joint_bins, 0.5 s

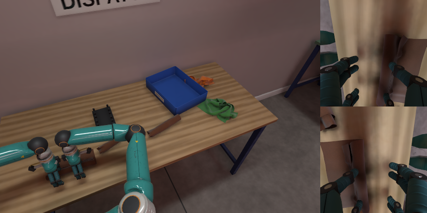R joints 103 44 -64 105 95 -98 -96, 433 -41 48, -10 0 -100, -100 1 10, 69, tips 0 -44 145, 12 43 147, -12 42 147. L joints 123 51 -92 106 -71 78 77, 435 60 49, -10 0 -99, 99 0 -10, 69, tips 0 44 145, 12 -43 147, -12 -43 146. Torso joints 411. Base. Camera -136 -221 977, 63 -28 -72, -39 -92 1

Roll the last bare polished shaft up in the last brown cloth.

127 130 130 141 130 128 139 139 128 128 128 128 128 128 128 128 128 129 131 129 141 127 126 138 141 128 128 128 128 128 128 128 128 128 128 128 128 128
